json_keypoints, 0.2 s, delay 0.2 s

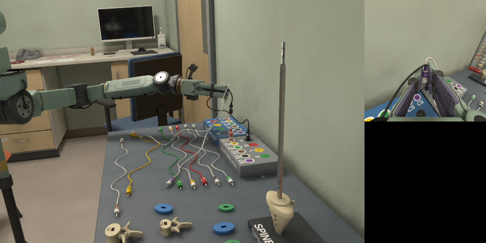R 922 70 951, 80 -60 -9, -58 -80 16, 11. Base. Camera 608 -1082 1221, 13 94 -30, 99 -16 -6
{"arm": {"points": [826.7, 142.3, 961.7, 931.1, 82.5, 948.8, 913.1, 58.0, 953.9]}, "base": [0.0, 0.0, 0.000]}

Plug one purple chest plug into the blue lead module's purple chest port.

{"arm": {"points": [798.3, 195.3, 982.2, 879.3, 110.0, 956.6, 863.9, 97.3, 957.9]}, "base": [-0.1, 0.0, 0.000]}
